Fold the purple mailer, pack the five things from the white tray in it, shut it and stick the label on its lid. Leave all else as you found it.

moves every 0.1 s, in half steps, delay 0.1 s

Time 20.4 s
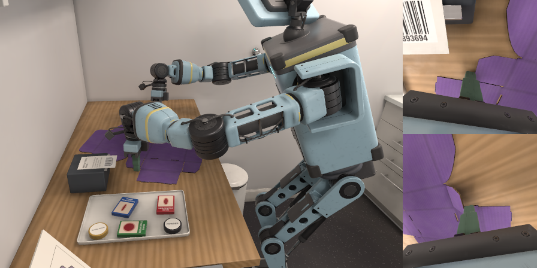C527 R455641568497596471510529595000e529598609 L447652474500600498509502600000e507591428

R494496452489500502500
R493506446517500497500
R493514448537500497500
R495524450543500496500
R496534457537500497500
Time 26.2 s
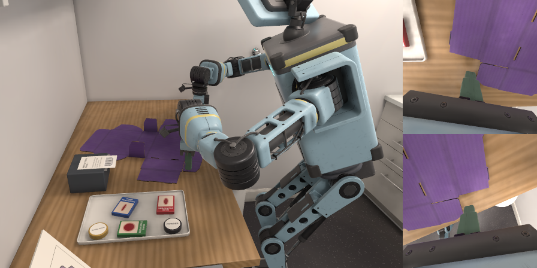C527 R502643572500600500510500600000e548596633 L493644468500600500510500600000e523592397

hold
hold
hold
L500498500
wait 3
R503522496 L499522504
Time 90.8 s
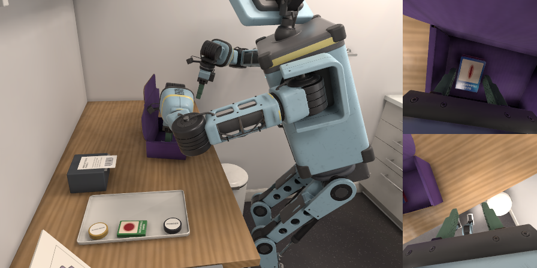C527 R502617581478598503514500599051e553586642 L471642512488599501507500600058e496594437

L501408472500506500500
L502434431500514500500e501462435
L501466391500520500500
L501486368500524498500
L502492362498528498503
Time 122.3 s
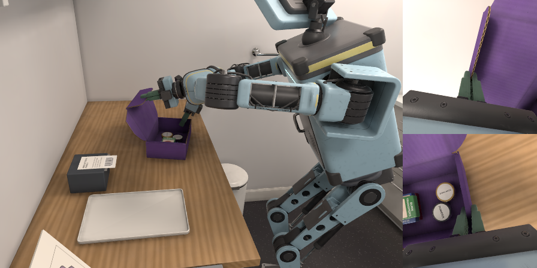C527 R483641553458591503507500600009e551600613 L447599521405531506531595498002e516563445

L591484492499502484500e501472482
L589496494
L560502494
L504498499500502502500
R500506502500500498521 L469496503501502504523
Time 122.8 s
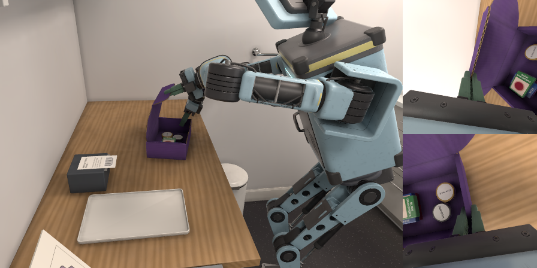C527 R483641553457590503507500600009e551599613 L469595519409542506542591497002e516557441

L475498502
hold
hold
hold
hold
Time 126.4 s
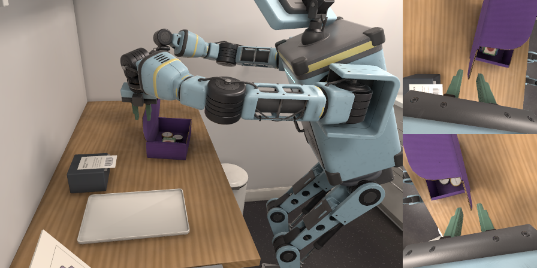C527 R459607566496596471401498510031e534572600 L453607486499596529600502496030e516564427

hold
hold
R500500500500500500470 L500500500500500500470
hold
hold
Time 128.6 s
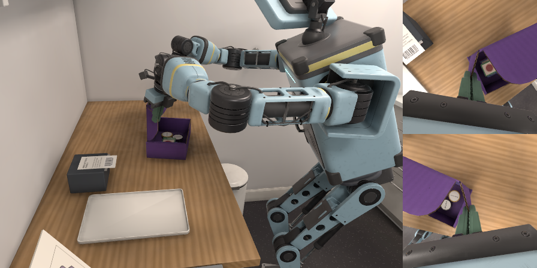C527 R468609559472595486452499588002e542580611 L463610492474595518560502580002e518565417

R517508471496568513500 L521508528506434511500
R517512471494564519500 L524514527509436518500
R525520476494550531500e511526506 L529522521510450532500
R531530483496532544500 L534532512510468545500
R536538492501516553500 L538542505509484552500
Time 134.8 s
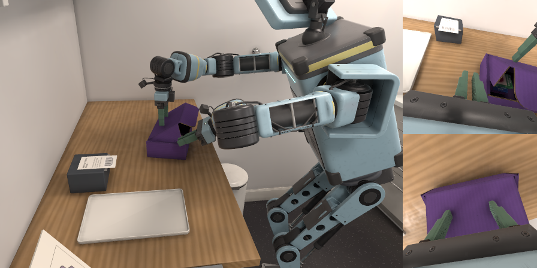C527 R466624526500600500507500600080e526579573 L484626481413550506506499600010e522571405

L532432550495500446500
L535440567496500453500
L534464581497500471500
L532490593
L529510597501500504500e480502600
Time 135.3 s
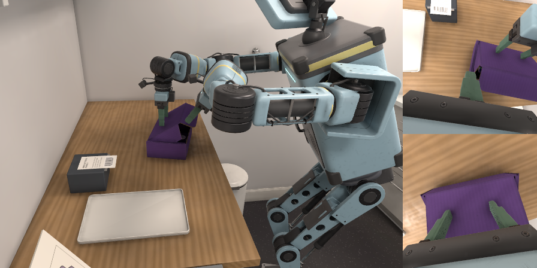C527 R466625526500600499507501600080e526579573 L491609493444583504507500600000e519563415

L527518598502500513500e487504605
L524520594501500514500e494510603
L521522585502500513500e501514596
L506532558501500508500e503518562
L491536529
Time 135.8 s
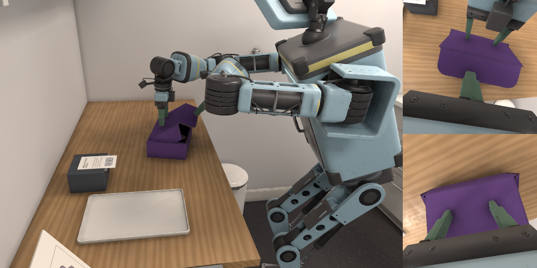C527 R466625526500600499507501600080e526580573 L498613517438579504507500600000e516565442

L490526508
hold
hold
hold
L494516501
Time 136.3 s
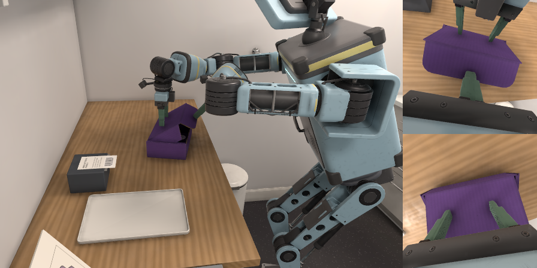C527 R466625526500600499507501600080e526579573 L497619522436577504507500600000e516568446

L487532502
L482536501
L478532500
L471524501
L463518502500500502500
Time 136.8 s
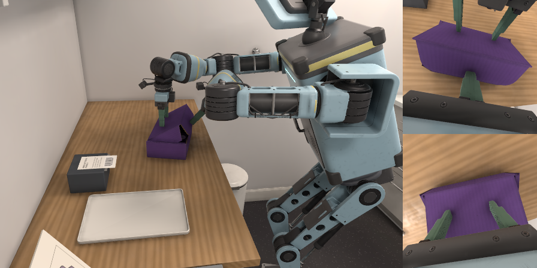C527 R466625526500600500507500600080e526580573 L493626523436577504507500600000e516572446

L459510503e500500500
L461506501e500494502
R504506501 L480510500
R506512499 L502518500502500500500
R508518499 L514514501
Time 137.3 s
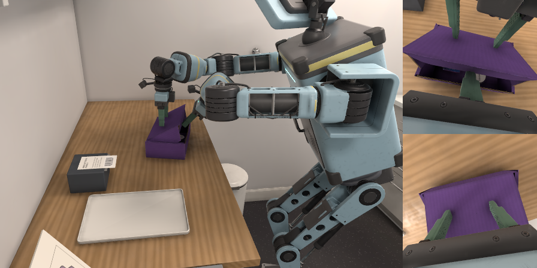C527 R466625526500600500507500600080e526579573 L486629523436577504507500600000e516573446

R508518499 L514508499
R508518499 L513506498
R508518499 L515504497
R506518501 L529490487
R506520501 L543474477
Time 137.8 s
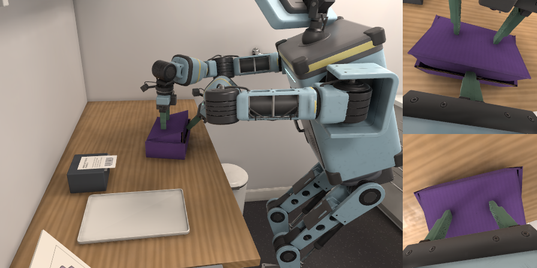C527 R468628526500600500507500600080e527582574 L491631523436577505507500600000e517575446

R504520501 L551466475e497478485
R504518501 L547470476
R502514500 L529482485
hold
hold
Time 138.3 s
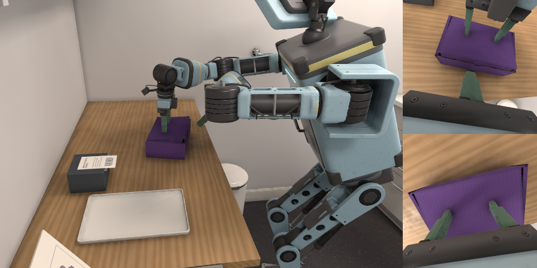C527 R469632526500600500507500600080e527584575 L501625517436576505507499600000e516572442

L500500500
R502500500 L501500494496502499514
R512484500 L506496467487514504508
R527468499 L509490437476526510513
R541470497 L514486413467534514500e499454437
R552488495e508504534 L511484402461540515513e504444430
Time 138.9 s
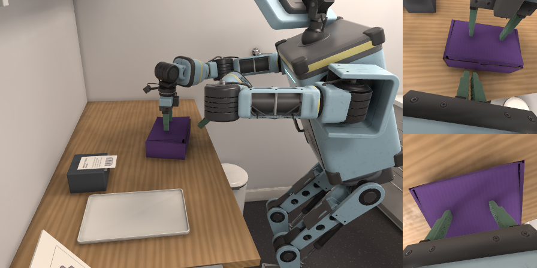C527 R470629526500600500507500600080e528583577 L502624512435575504514507599006e516569436

R547508498 L495486404459540515500e511446425
R533518498 L475490410459536513518e516448424
R516526499 L453496421459530511500e518454434
R504526501 L435496429460526509503e520460445
R500520500 L419498441462522507500e518468455
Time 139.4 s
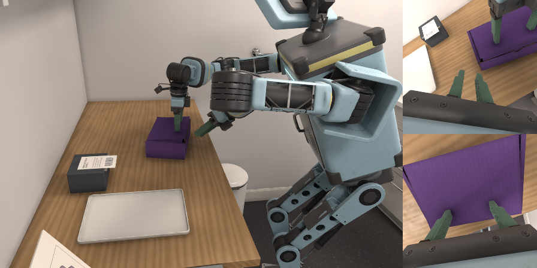C527 R482630525500600500507500600080e530587584 L499621486426567502544547577024e519555417

R498518500 L408502447464518506504e516470468
R498520500 L405504452464516506500
R498514500 L404500456466516506503
R500514500 L406504457469514505500e503500484
L407502455468514507503e503512484
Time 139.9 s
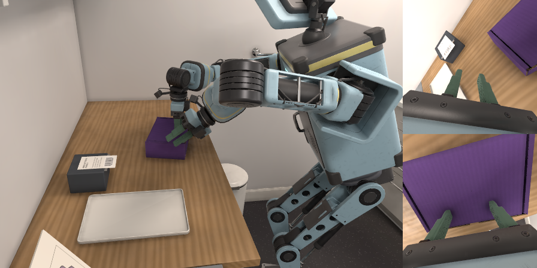C527 R481634525500600500507500600080e530588583 L477621473422562495552569551034e522548409

Re500508500 L407502455466516506500e501522484
L404502456466516506503e500524488
L410500459470514507500e499524492
L419504463473512505500e496530497
L451504477483508503500
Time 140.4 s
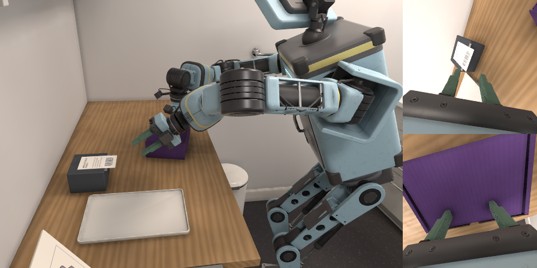C527 R481634525500600500507500600080e530589583 L450621460417555488553583517040e523553406

L483504493494504501500
hold
hold
hold
hold
hold
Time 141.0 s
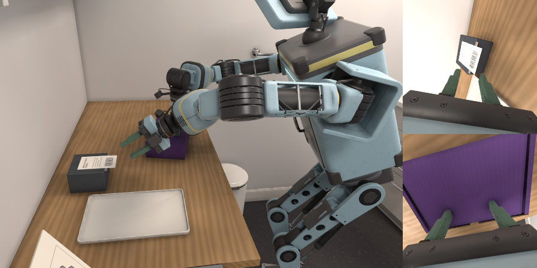C527 R481634525500600500507500600080e530589583 L443622456416553486552585508040e522555406

L500500502
hold
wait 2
R500474502500498502497 L484528509495498526496
R495444507499492506479 L468552519493498552489
R480438519493474517500 L462556520492500554500e484608546
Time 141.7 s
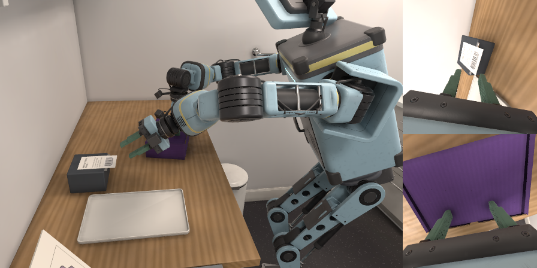C527 R481633525500600500506500600077e530588583 L442623457413546485546589507036e521558407

R472452532489456528476 L458534509495502542497e497598528
R467466539485448536500 L462520499498500524500
R465472538483444540474 L467510494
R462478540483442540500 L478506498
R462478540485444540476e542506571
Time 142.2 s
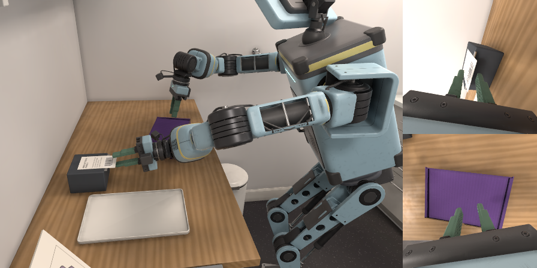C527 R474620533476596485467507594024e535585599 L431632459403517483517598503026e519578416

R465478538485446538500
R469480535486450534500 L500500498500500500474
R480488521492470523500
R492496509
R500500498500498502500
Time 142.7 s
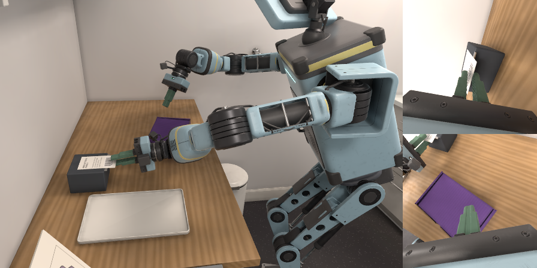C527 R466615542460582459429500570000e545587613 L430633459403517484517598503005e519579416

hold
hold
L500506498500500498500
hold
hold
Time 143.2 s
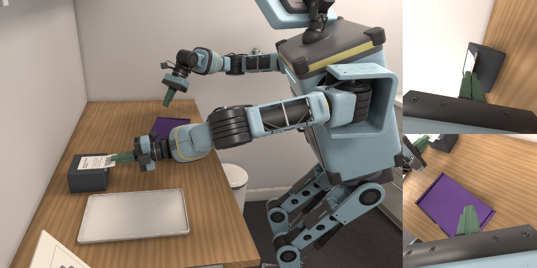C527 R466615542460582459428499570000e545588613 L430632459403516483516599503000e519579416

L504472503
R498500500500500498500 L510442510500502498500
L536442539500504500500e497460493
L558468563500506500500e494476513
L567486579500508498500e494490523
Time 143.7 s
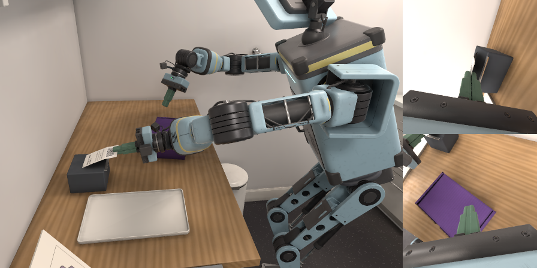C527 R466615542460582459428500569000e545587613 L434623462403517485517599502000e519573414

L569490581500508500500e492498533
L571494582500508500500e491504541
L571496582500508500500e492506545
L571492582500508500500e493506550
L573494582500506500500e494508556
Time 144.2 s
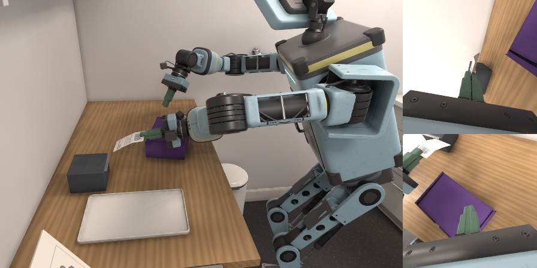C527 R466615542460582459428500570000e545587613 L452620484402518492518598501000e517572423

L571494582500506500500e496510558
R498500502 L571492582500508500500e497510562
L571494582500508500500e500512567
L571494582500508500500e504514570
L571492582502508500500e507510572
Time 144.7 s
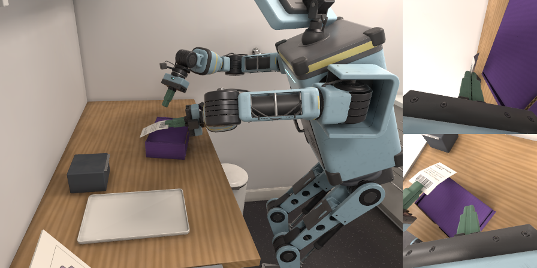C527 R465615542460582459428500570000e545588612 L472619506402518499518598500000e516574439

L569494579500508500500
L556500573500508502500
L536510561500506502500
L499524538500504500500
R498500500 L471534517
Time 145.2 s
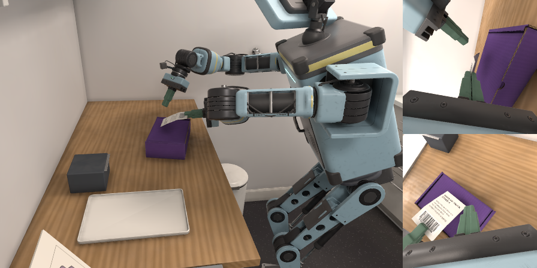C527 R465615542460582459428500570000e545587612 L487618526402517506517599499000e519578456

L473526505
hold
hold
hold
hold
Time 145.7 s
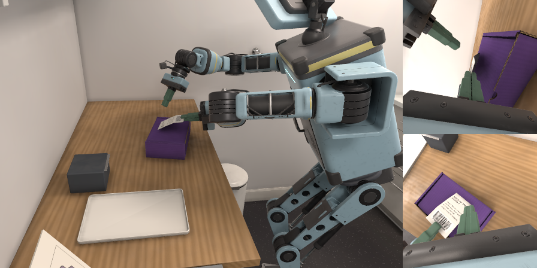C527 R465615542460582459428500570000e545587612 L483623529402517507517599499000e520581458

hold
L498498498
hold
hold
hold
L498510502
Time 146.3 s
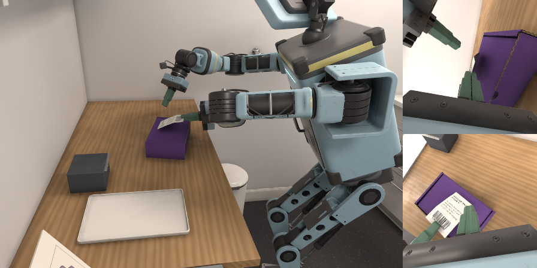C527 R465615542460582459428500570000e545587612 L483623528402517507517598499000e520581457

R499504496 L496522501e503506507
R489524472 L493526503
R481546448 L493524503
R480558444500498500500 L494526501500498500500
R482556454 L496524501
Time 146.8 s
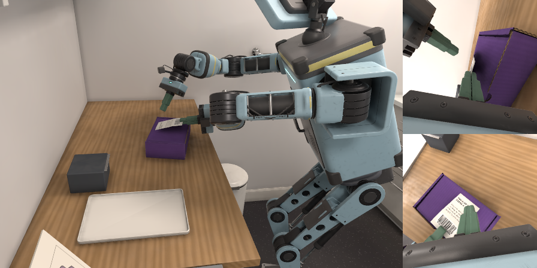C527 R463620537461582459428500569000e542590608 L482628529402517507517599499000e520583459

R490550476 L498514502
R497542493
R498530502 L500502500
R500522500
hold
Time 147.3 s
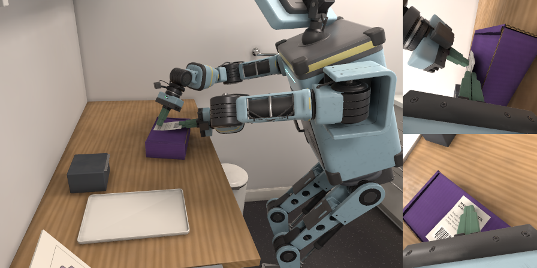C527 R460632531461582459428500569000e541595602 L481631529402517506517599499000e521586460

R500514500
hold
hold
L500500500500500500514
L500500500500500500510
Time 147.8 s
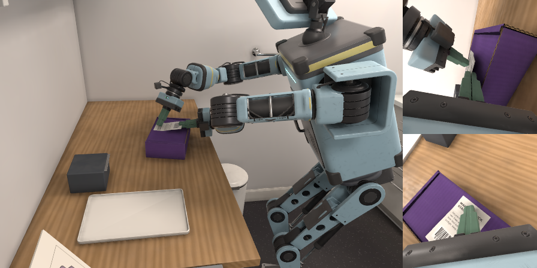C527 R460632531460582458428500569000e541596602 L481631529402517506517599499000e521586460

hold
hold
L504500499
L510496500
L518494499
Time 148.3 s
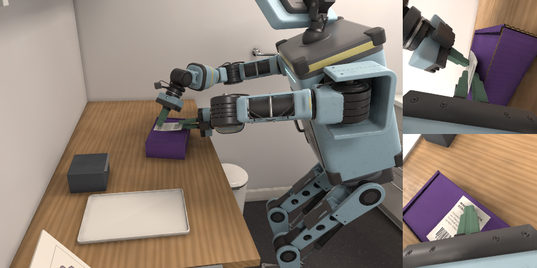C527 R460632531460582458428500569000e541596602 L481631529402517506517599499010e521586460

L518492499
L519494497
L521498498
L525500498
L525500498e501498506
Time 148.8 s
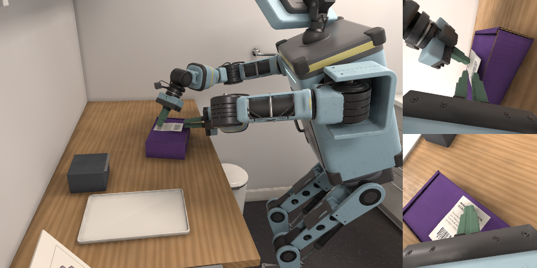C527 R460632531460582458428500569000e541596602 L486629529402517506517599498010e521586460

L533496498e501496508
Re500498500 L548492494500500498500e503500509
R500506500 L554484481501500494514
R500496500 L546474459501500486500
R516488499 L532468435498500477531
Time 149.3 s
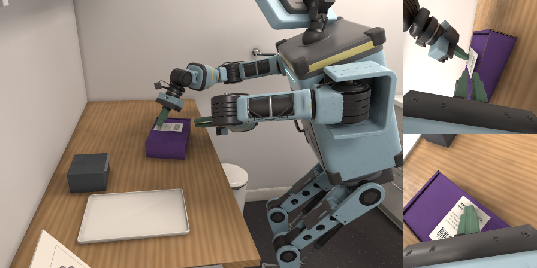C527 R460632531460582458428500569000e541595602 L497628528402518506518598499010e521585460

R543488496 L521462418497500471500
R547498496 L514458411497498469525e480462405
R527510499 L512458409498498467500e486460396
R506516499 L510460412497500469522e496464398
R500520500 L509464418497500471500e502462401
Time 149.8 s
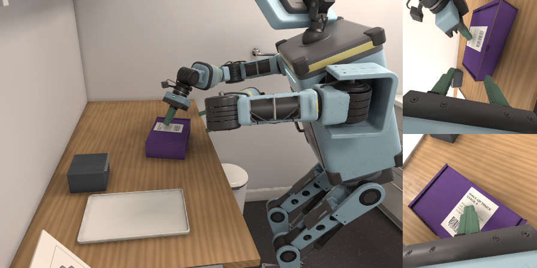C527 R468631530460582459428500569000e544596606 L505617506410544506544590497063e516577438

R500508500 L509474441498500477500e504462430
R500496500 L503488472
R516488501 L499498494
R541488499
R547498498
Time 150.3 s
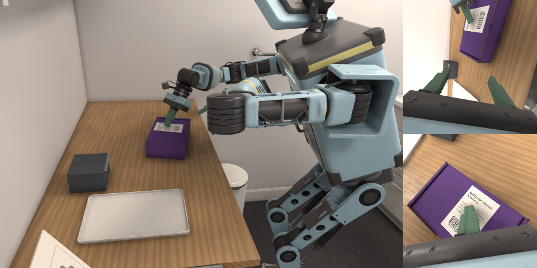C527 R468632530461582459428500569000e544596607 L507612493418557506557582496080e517571423

R527510497 L500500500
R506516499
R500520500
R500508500
R500496500
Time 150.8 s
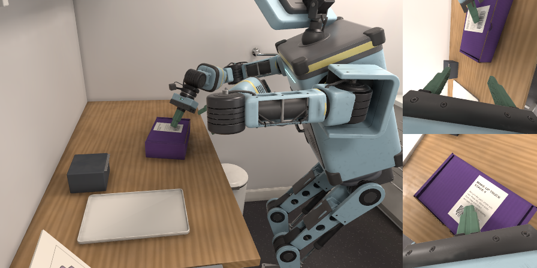C527 R475633530460582458428500569000e547598610 L507611493418557506557582496080e517571423

R516488499e501488508
R541488495
R547498498
R527510499
R506516499
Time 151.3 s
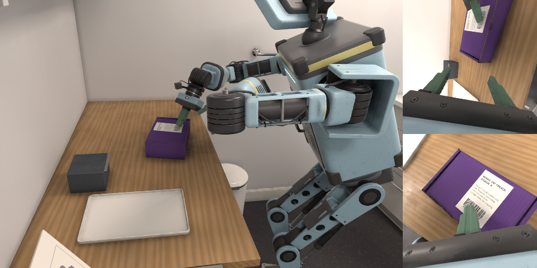C527 R481631529461582459428500569000e549597613 L506611493418557506557582496080e517571423

R500518500
R500514500
hold
hold
hold
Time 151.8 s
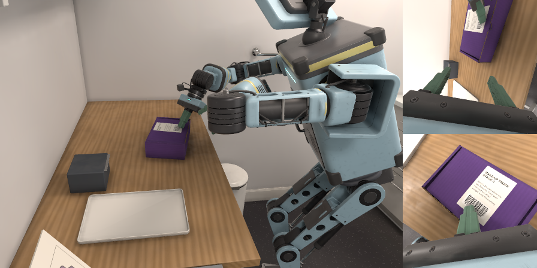C527 R483633529460581458428500569000e550598613 L507611493418557506557582496080e517571423

hold
R504482509501506496514
R513452521503514496524
R528438546503530494500
R546448569504546491530
R554456583504556489500e532468546
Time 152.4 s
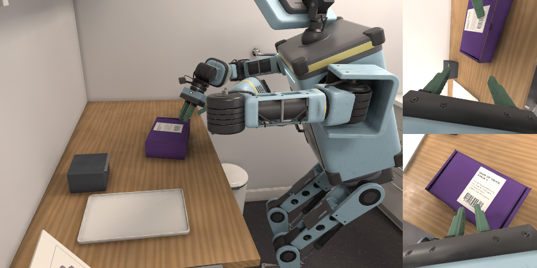C527 R485626532458583462433500574021e551594616 L506612493418557505557582496080e517571423

R554458587504558489524
R554458587504556489500
R556460585504556489522
R553462581506554489500
R548464574506550489500
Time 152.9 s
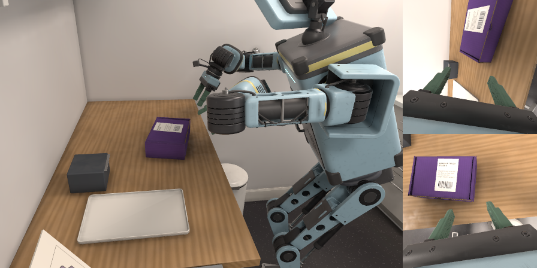C527 R501614557454588490483502598077e560586628 L507612493418557506557582496080e517571423

R529478544503530492500
R509492516
R500500502500502498500
hold
hold
